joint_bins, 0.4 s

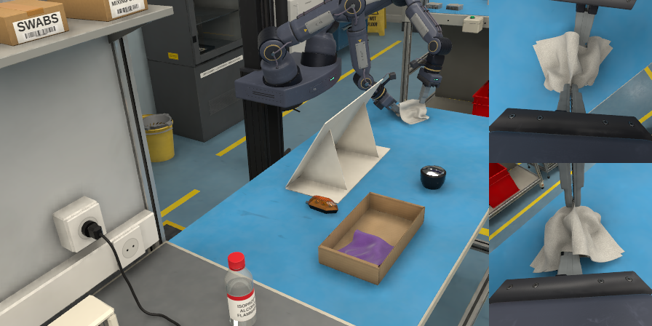R joints -35 75 -14 107 -13 -36 -1, 476 101 22, 51 51 -69, 70 -71 0, 0. L joints 14 64 23 73 -36 62 -112, 543 151 66, -18 -16 -97, -71 71 1, 2. Torso joints 587. Base. Camera 1250 -1804 880, -58 67 -47, 78 62 -8

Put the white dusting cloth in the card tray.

129 129 128 128 128 127 128 0 128 128 128 128 128 128 128 0 128 128 128 128
